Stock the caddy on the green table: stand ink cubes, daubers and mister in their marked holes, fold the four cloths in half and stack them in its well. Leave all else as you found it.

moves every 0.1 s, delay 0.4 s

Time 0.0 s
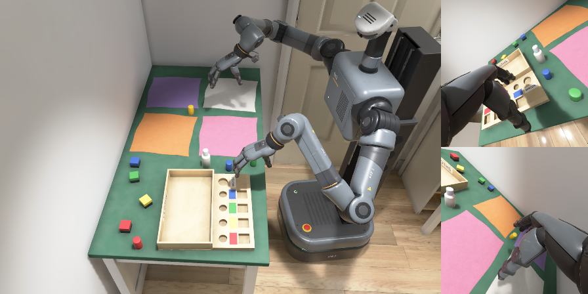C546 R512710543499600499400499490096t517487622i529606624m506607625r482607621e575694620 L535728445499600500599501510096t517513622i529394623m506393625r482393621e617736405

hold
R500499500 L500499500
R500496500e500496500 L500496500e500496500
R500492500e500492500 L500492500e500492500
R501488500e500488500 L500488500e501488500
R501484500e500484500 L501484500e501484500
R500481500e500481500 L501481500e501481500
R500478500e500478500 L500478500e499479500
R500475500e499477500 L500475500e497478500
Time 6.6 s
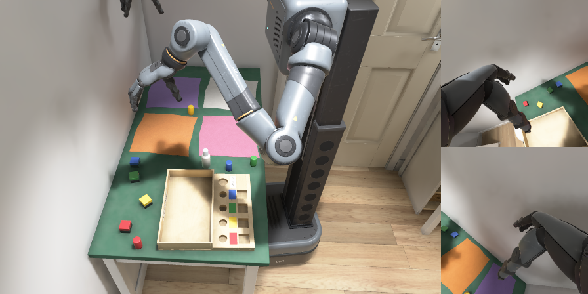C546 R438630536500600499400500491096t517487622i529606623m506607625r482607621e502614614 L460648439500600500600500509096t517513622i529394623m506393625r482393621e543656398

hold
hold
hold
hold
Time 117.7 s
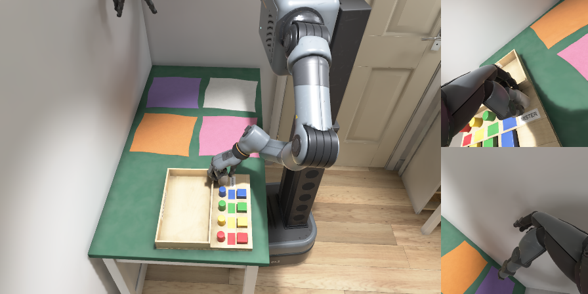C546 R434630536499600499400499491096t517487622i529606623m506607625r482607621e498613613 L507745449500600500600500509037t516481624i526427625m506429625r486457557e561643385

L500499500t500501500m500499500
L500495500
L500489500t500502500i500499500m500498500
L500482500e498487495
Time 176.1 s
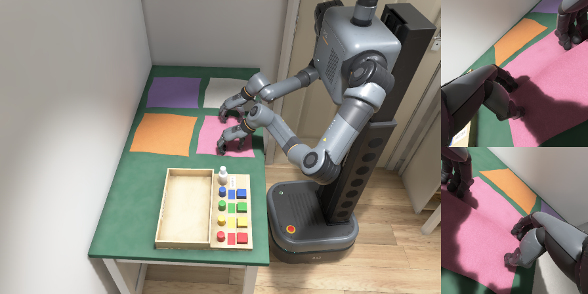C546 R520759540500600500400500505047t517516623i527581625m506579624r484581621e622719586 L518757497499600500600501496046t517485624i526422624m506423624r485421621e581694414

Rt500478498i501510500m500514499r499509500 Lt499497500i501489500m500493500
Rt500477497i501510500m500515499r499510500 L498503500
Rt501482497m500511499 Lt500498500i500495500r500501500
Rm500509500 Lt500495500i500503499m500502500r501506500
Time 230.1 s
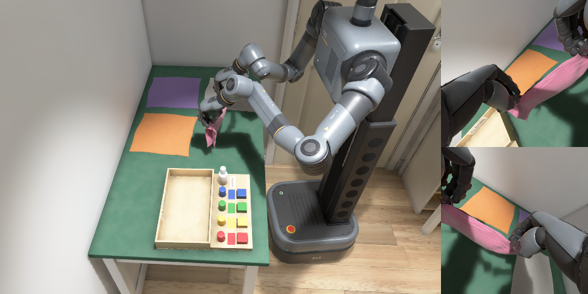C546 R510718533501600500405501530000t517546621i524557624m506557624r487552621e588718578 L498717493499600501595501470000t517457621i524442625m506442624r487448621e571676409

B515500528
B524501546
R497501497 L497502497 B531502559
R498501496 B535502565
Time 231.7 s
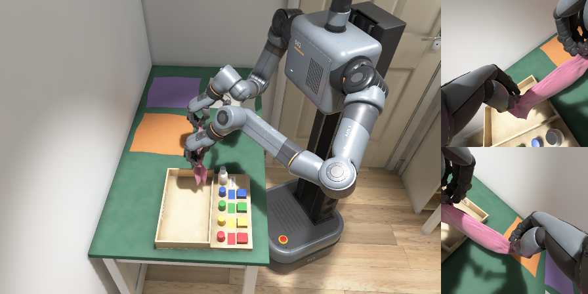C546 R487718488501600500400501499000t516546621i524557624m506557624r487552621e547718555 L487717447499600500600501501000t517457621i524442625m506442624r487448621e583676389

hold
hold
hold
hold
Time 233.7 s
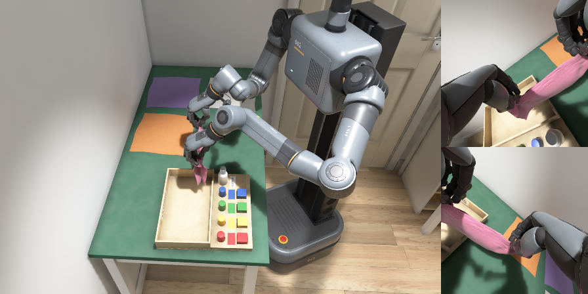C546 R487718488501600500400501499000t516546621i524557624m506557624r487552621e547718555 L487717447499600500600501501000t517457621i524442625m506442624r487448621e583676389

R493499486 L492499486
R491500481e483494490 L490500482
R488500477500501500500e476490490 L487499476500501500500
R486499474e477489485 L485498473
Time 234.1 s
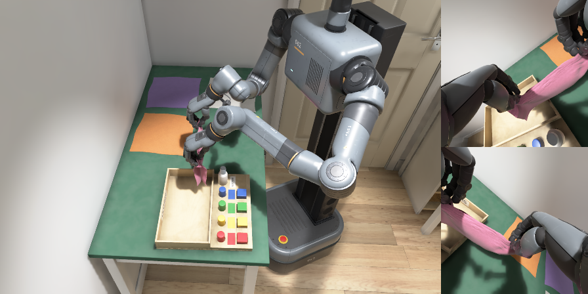C546 R486718487501600500400501499000t516546621i524557624m506557624r487552621e547718554 L486717446499600500600501501000t517457621i524442625m506442624r487448621e583676389

R485499471e476486484 L483499471
R484499469e474484484 L483499468
R484498469500501501500e473482485 L482498468500501501500
R484498469e475481482 L482498468
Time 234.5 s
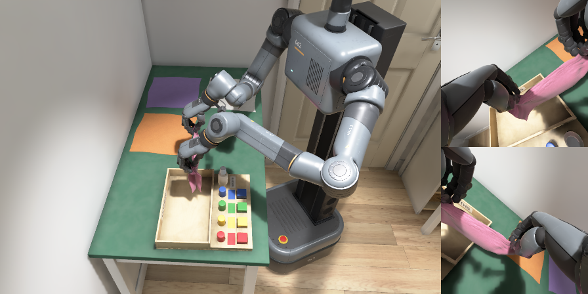C546 R483718480501600500400501499000t516546621i524557624m506557624r487552621e540716550 L482716438499600500600501500000t517457621i524442625m506442624r487448621e583674387

R484499469499501500500e476479483 L482499468
R484499469e479479482 L483499469
R484499471e480477482 L484499470
R486499472e480475484 L484498472499501501500
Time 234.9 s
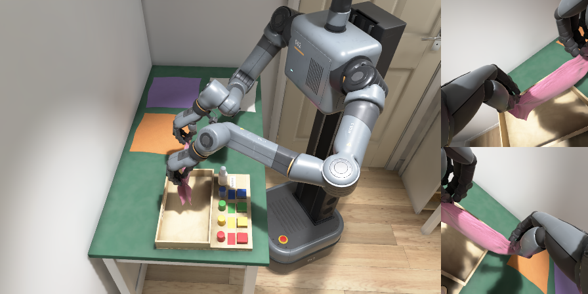C546 R475717465501600501400501501000t516546621i524557624m506557624r487552621e529709542 L474716423499600501600501499000t517457621i524442625m506442624r487448621e583671387

R488499477500501500500e483477487 L486498476
R490499481e490483487 L489499481
R493499486e495489490 L492499486500500500500
R496499490499500501500e496491494 L495499489
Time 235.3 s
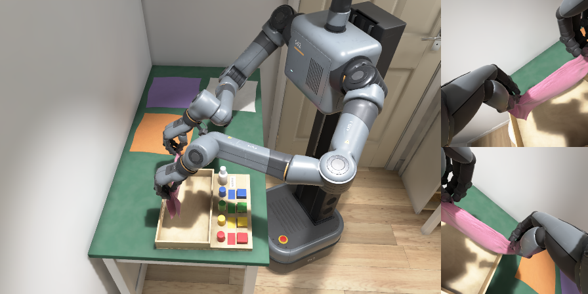C546 R468717452501600500400501502000t516546621i524557624m506557624r487552621e519699534 L466715410499600501600501498000t517457621i524442625m506442624r487448621e580668387

R498500495
L499499499
hold
hold
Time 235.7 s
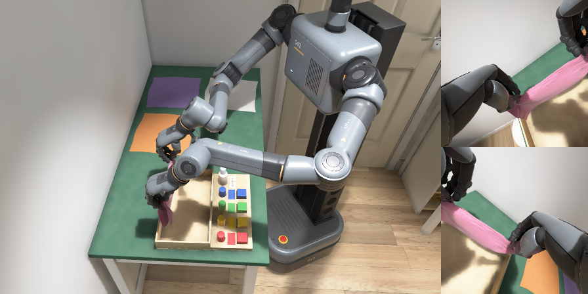C546 R463716444501600501400501503000t516546621i524557624m506557624r487552621e514691528 L461715402499600500600501497000t517457621i524442625m506442624r487448621e576667388

hold
hold
hold
hold
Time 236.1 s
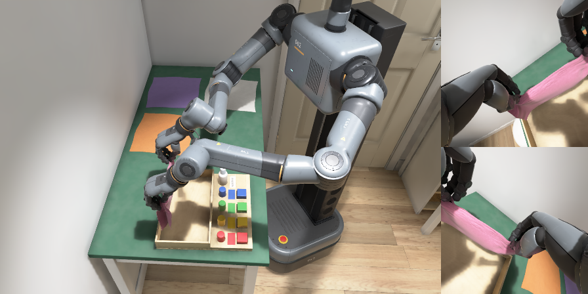C546 R463716443501600500400501503000t516546621i524557624m506557624r487552621e513690527 L461715401498600500600502498000t517457621i524442625m506442624r487448621e576667389

hold
hold
hold
hold
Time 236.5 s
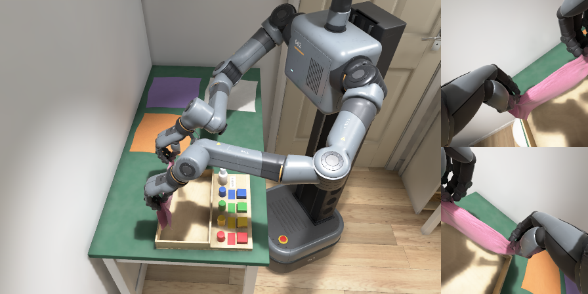C546 R463716443501600500400501503000t516546621i524557624m506557624r487552621e513690528 L461715401498600500600502498000t517457621i524442625m506442624r487448621e576667389

hold
R500502500 L500502500
R500505500 L500505500
R499508500 L500509500
R499511500 L500512500
R499514500 L500516500
R500517500e498500504 L501518500
R502519501e495498506 L504519500
R505519501e498501505 L506519500
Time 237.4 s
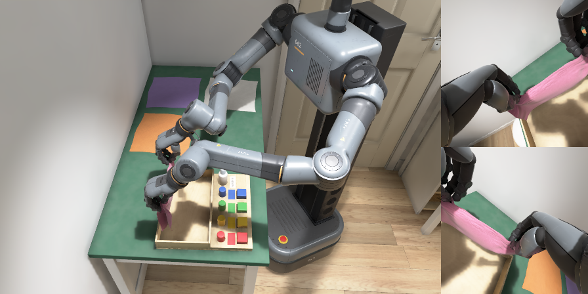C546 R463718443500600500400500503000t516546621i524557624m506557624r487552621e514690528 L461717401498600500600502497000t517457621i524442625m506442624r487448621e576668389

R510517500 L510518500
R513516500 L513517500
R515515499 L515515499
R515514499 L515514499
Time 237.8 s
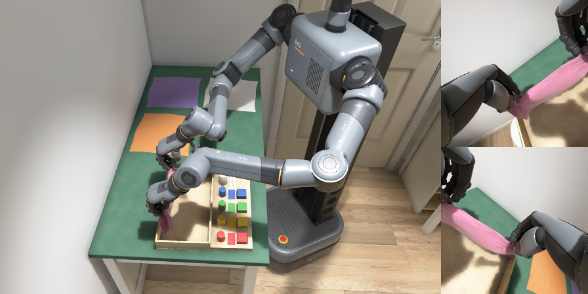C546 R463726443500600500400500503000t516546621i524557624m506557624r487552621e513690529 L461725401499600500600501498000t517457621i524442625m506442624r487448621e576671390

R516515500500500499500 L516515500
R515515501 L516515500
R515514501 L515514499
R516514500 L515514499
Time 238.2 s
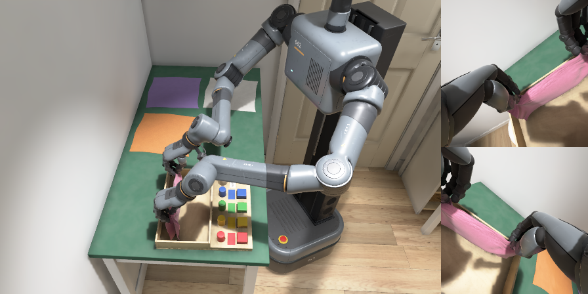C546 R468733443500600500400500503000t516546621i524557624m506557624r487552621e515694530 L466732401498600500600502498000t517457621i524442625m506442624r487448621e581674389

R516514500 L515514499
R515515500 L516514500
R515515500 L516515500
R515515500 L515515500
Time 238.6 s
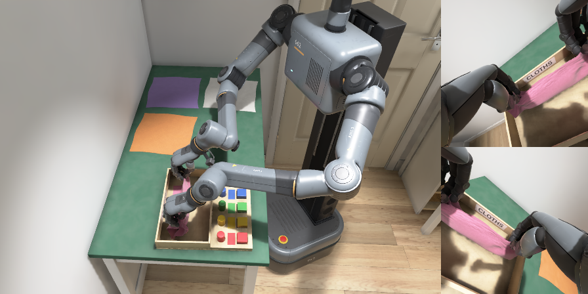C546 R474740443501600500400501503000t516546621i524557624m506557624r487552621e518697531 L473739401498600500600502498000t517457621i524442625m506442624r487448621e587677387

R514514500 L514514499
R513514500 L514514499
R511511500e503503501 L512511500
R510509500e502502501 L509509500
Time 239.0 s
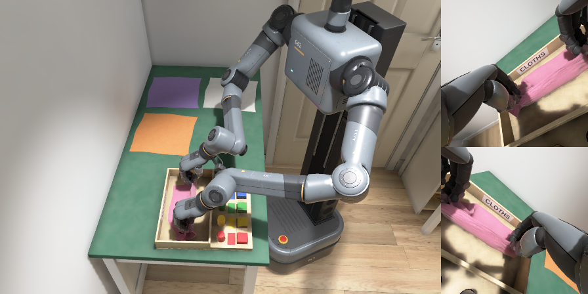C546 R481746443501600500400501503000t516546621i524557624m506557624r487552621e522701532 L480745400498600500600502498000t517457621i524442625m506442624r487448621e592679386

R507507500e502502501 L507507500
R505506500 L505505500e502498499
hold
L501501500
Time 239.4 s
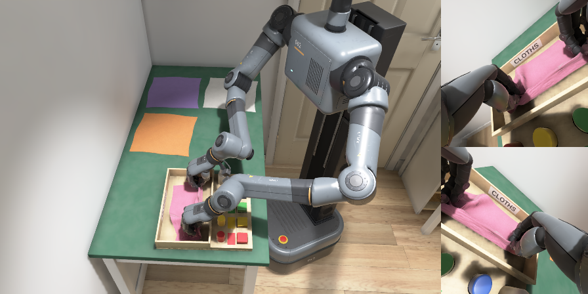C546 R486751443501600500400501503000t516546621i524557624m506557624r487552621e524703532 L485750400498600500600502498000t517457621i524442625m506442624r487448621e597681386

hold
L500500500
hold
hold
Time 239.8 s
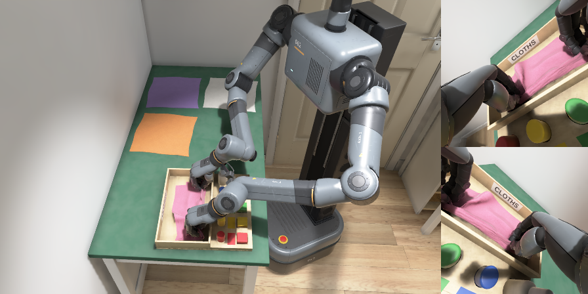C546 R489754442501600500400501503000t516546621i524557624m506557624r487552621e525703532 L488753400498600500600502498000t517457621i524442625m506442624r487448621e599681386

R499497501 L498497500
R496494501 L496494500
R493491500 L493491500
R490489500 L490489500
R488486501 L488486500
R486483501 L486483500
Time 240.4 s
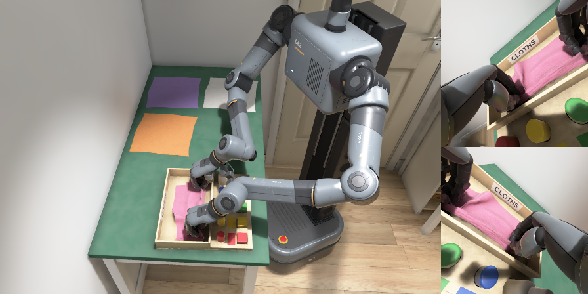C546 R489754443501600500400501503000t516546621i524557624m506557624r487552621e525703532 L487753400498600500600502498000t517457621i524442625m506442624r487448621e598681386

R485481501 L485481501
R484480501 L484479501
R484480501 L484480501
R484480500 L484480500
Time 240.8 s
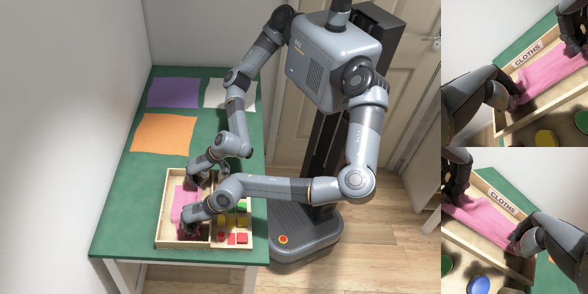C546 R485749443501600500400501503000t516546621i524557624m506557624r487552621e523702532 L483748400498600500600502498000t517457621i524442625m506442624r487448621e595679386

R484480500 L484480500
R484479501 L484479500
R485480501e489489499 L484479500
R485480501 L485479501
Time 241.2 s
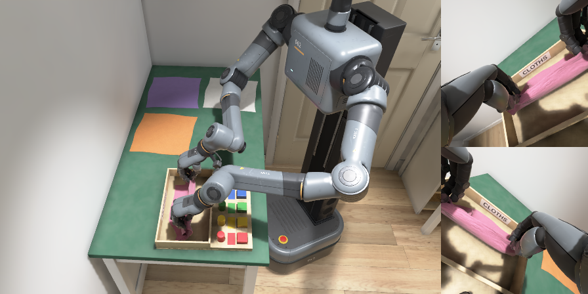C546 R478741443501600500400501503000t516546621i524557624m506557624r487552621e520699532 L477740401498600500600502498000t517457621i524442625m506442624r487448621e590676386

R485479501 L485480500
R484479501 L484479500
R484480500 L484479500
R484481501 L484480501
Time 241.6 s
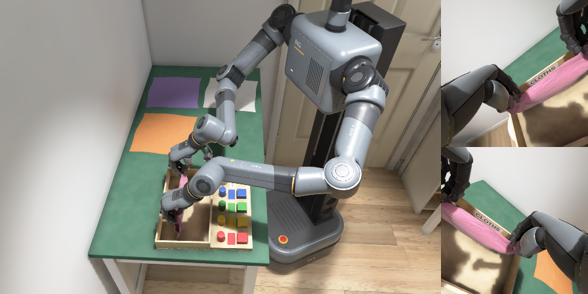C546 R471732443501600500400501503000t516546621i524557624m506557624r487552621e516694531 L470731401498600500600502498000t517457621i524442625m506442624r487448621e584673387

R482482501500500501500 L482483501
R480486501 L480486500
R477492501 L477492500e478492512
R475497501 L475497501
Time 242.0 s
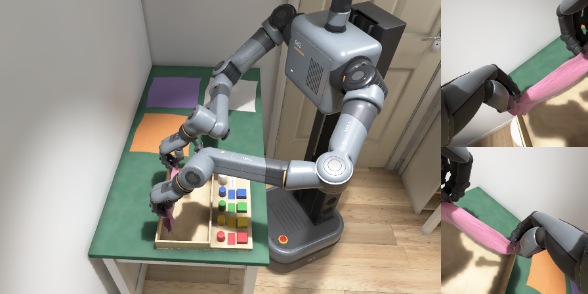C546 R465723443501600500400501503000t516546621i524557624m506557624r487552621e513690530 L463722401498600500600502498000t517457621i524442625m506442624r487448621e578670389

R474500501 L474500500
R476503501 L476503500
R482509500 L482509500
R488515500 L488515500
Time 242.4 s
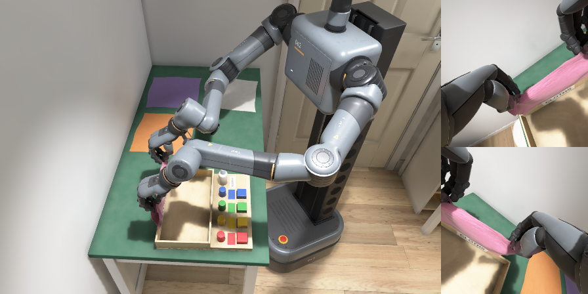C546 R456717444501600500400501503000t516546621i524557624m506557624r487552621e510686528 L454716401499600500600501497000t517457621i524442625m506442624r487448621e569667393

R495517500 L495517500
R499516500 L499515500
R501512500 L501512500
R501508500 L501508500
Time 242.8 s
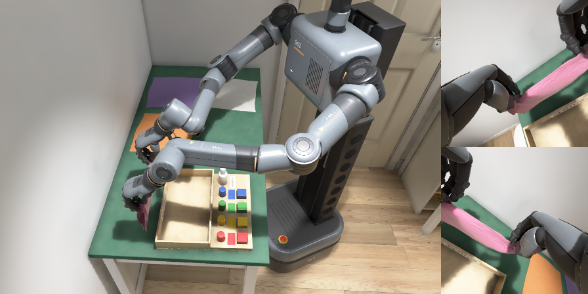C546 R446719444501600500400501503000t516546621i524557624m506557624r487552621e509682525 L444718401499600500600501497000t517457621i524442625m506442624r487448621e559666402

R501505500 L501504500
hold
L500500500
hold
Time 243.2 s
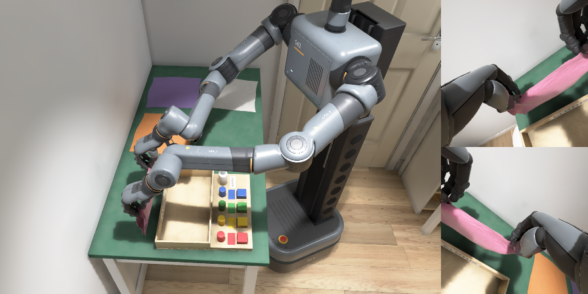C546 R444725444501600500400501503000t516546621i524557624m506557624r487552621e510684525 L443724401499600500600501497000t517457621i524442625m506442624r487448621e557668405

hold
hold
R500499501
R500499502 L500499501
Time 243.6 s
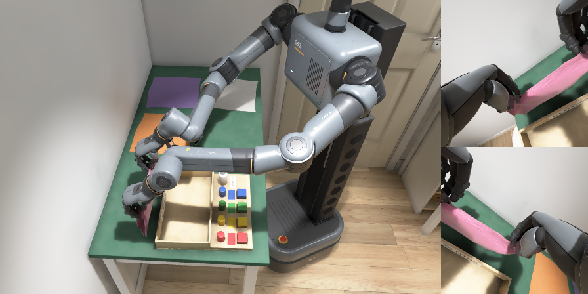C546 R444727444501600500400501503000t516546621i524557624m506557624r487552621e511684525 L443726401498600500600502498000t517457621i524442625m506442624r487448621e557669405

hold
L500499500
hold
hold
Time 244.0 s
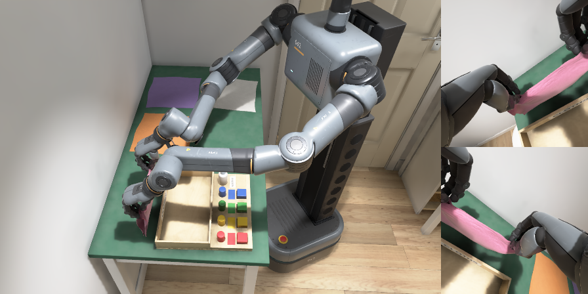C546 R444726444501600500400501503000t516546621i524557624m506557624r487552621e510684525 L443726401498600500600502497000t517457621i524442625m506442624r487448621e557669405

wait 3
R502501500 L503501500
R505502500 L505502500
R508503500e500501504 L508503499
R510503500 L510503500
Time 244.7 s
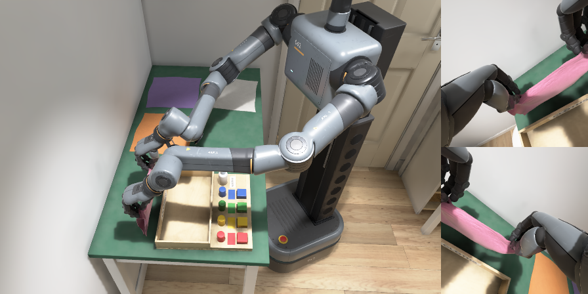C546 R444726444501600500400501503000t516546621i524557624m506557624r487552621e510684525 L443725402498600500600502497000t517457621i524442625m506442624r487448621e557669405

R513504500 L513505500
R515506500 L515506500
R516506500 L516506499
R517507499 L516506499
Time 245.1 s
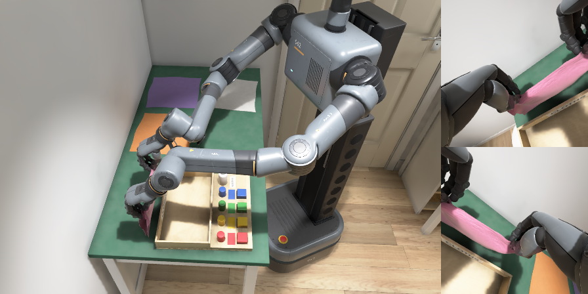C546 R447727444501600500400501503000t516546621i524557624m506557624r487552621e511685526 L445726401498600500600502498000t517457621i524442625m506442624r487448621e559670403

R517507500 L517507500
R517507500 L517507500
R516507500 L517507500
R516508499 L517508500e515501490
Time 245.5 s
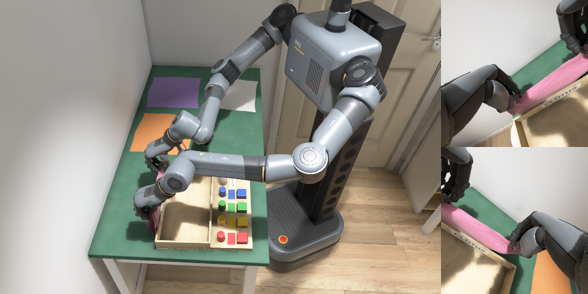C546 R453730444500600500400500503000t516546621i524557624m506557624r487552621e512688528 L452729401498600500600502498000t517457621i524442625m506442624r487448621e565672398

R517508499 L516509500
R516508500 L516508499
R516508500500500499500 L516508500
R516509500 L516508500
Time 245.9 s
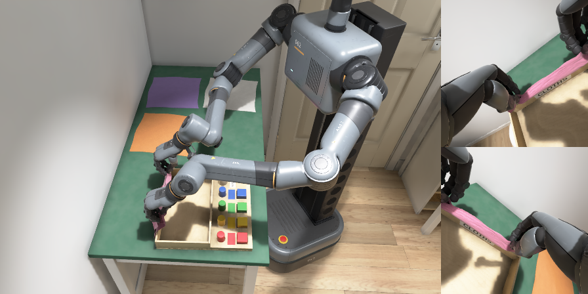C546 R459733444500600500400500503000t516546621i524557624m506557624r487552621e514691529 L458732401498600500600502498000t517457621i524442625m506442624r487448621e573674394

R516508500 L516509499
R516509500e503505503 L516509500
R516510500 L516510500
R515510500 L515510500
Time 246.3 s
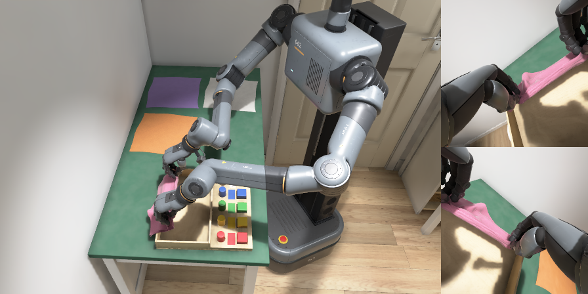C546 R467737443501600500400501503000t516546621i524557624m506557624r487552621e517695530 L466736401498600500600502498000t517457621i524442625m506442624r487448621e579675390

R515511500 L515510499
R514511500 L515511500
R514511500 L515511500
R515511500 L514512500
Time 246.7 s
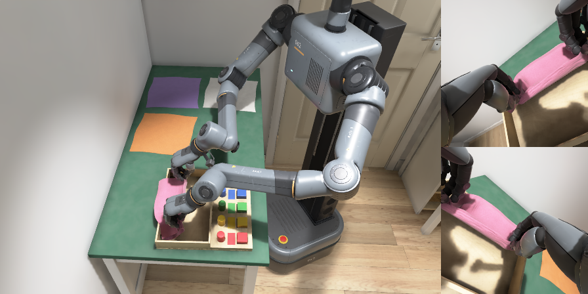C546 R474741443501600500400501503000t516546621i524557624m506557624r487552621e518697532 L473740401498600500600502498000t517457621i524442625m506442624r487448621e585677388

R514511499 L514512500
R514512500 L514512500
R513512500 L513512499
R511511500 L511511500
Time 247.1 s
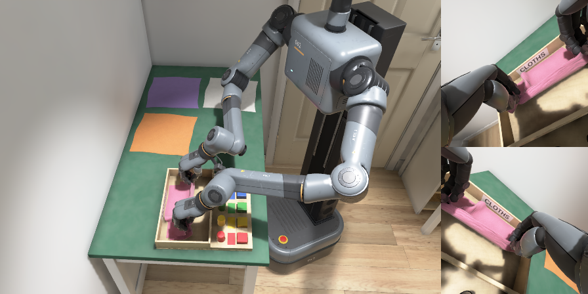C546 R480746443501600500400501503000t516546621i524557624m506557624r487552621e521700532 L479745401498600500600502498000t517457621i524442625m506442624r487448621e591678386

R509510500 L510510500
R508509500 L508508500
R506506500 L506506500
R505505500 L504504500
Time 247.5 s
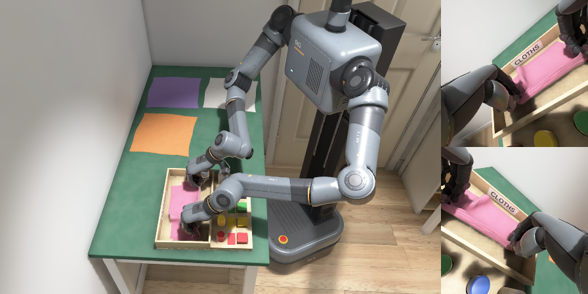C546 R486751443501600500400501503000t516546621i524557624m506557624r487552621e524703532 L485750400498600500600502498000t517457621i524442625m506442624r487448621e596680386

Rt505525487 L502503500
hold
hold
Ri498481492
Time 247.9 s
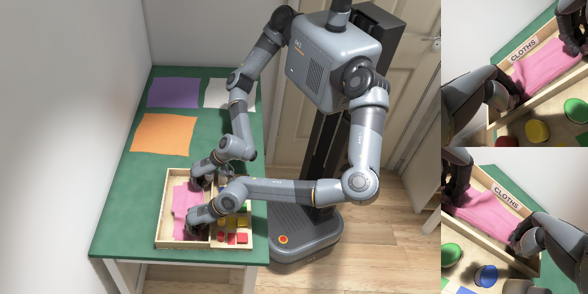C546 R489754443501600500400501503000t516546621i524557624m506557624r487552621e526704532 L488753400498600500600502498000t517457621i524442625m506442624r487448621e599681386

Rr500499500
Rt505525486
R499500500
R498499501t503518491i499486494m500492496r500501500
R498498501t501502499i500495498m500498498r500505500
R498498500t501490502i500502500m500502500r499508500
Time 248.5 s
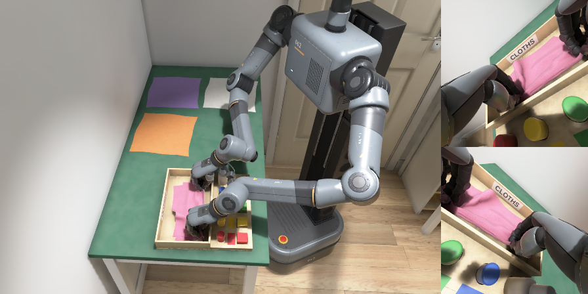C546 R490755443501600500400501503000t516546621i524557624m506557625r487552621e526705532 L488754400498600500600502498000t517457621i524442625m506442624r487448621e599682386

R497498500t501489503
R497497500t501486502i500504500m500504500r499506500e496497500
R498496500t500493501m500503500r500503500e496496501
R498496500t500496500i500503500m500503500r500503500
